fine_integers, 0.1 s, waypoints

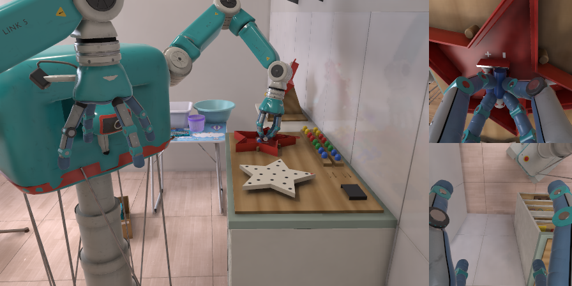R 393 -146 247, 0 0 -100, 1 100 0, 126, tips 0 -73 123, 72 0 123, 0 72 123, -72 0 123. L 211 526 43, -4 -27 -96, 7 96 -27, 14, tips 0 12 123, 15 0 123, 0 -16 123, -13 0 123. Base. Camera 845 -389 436, -65 68 -36, 73 69 -2
39346,-14574,24669,-129,-31404,-3,12610,0,-7255,12322,7237,0,12328,0,7237,12328,-7237,0,12328,21113,52646,4280,-1100,-30806,4263,1396,0,1184,12284,1522,0,12343,0,-1552,12318,-1350,0,12289,0,0,0

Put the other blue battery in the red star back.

39430,-14566,24639,3,-31404,-6,12610,0,-7253,12323,7235,0,12329,0,7235,12329,-7235,0,12329,21085,52757,3816,-1008,-30514,3754,0,0,172,11784,-65,0,11455,0,55,11518,-43,0,11555,-17,-3,10
